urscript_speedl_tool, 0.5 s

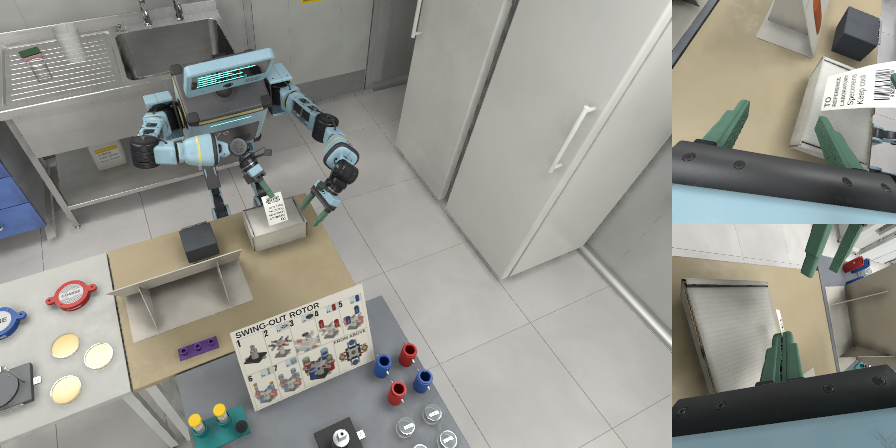R -186 1273 1150, 58 66 -47, 28 -71 -65, 0. L -39 1285 1068, -60 71 -37, -53 0 85, 80. Base. Camera 1483, 4 78 62, 100 -5 0

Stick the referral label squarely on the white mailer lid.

speedl(in_tool([-0.003, -0.037, 0.023, -0.01, -0.05, 0.01]), a=5) # right
rq_move(255) # right
speedl(in_tool([0.001, 0.002, 0.000, 0.00, 0.00, 0.00]), a=5) # left
rq_move(106) # left
set_base([0.000, 0.000, 0.000])
